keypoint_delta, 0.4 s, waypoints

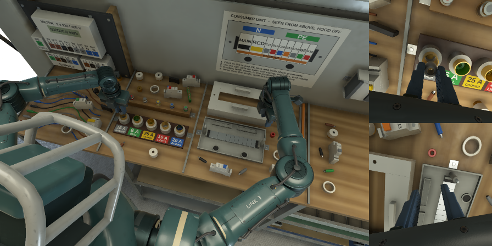R 310 811 494, 11 99 2, 15 1 -99, 34. L -277 854 568, 0 100 0, 97 0 -25, 19. Base. Camera 943, -1 86 51, 100 1 0

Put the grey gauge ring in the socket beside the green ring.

R556556496512500497497500496 L500500500481500505518500495 B500500500
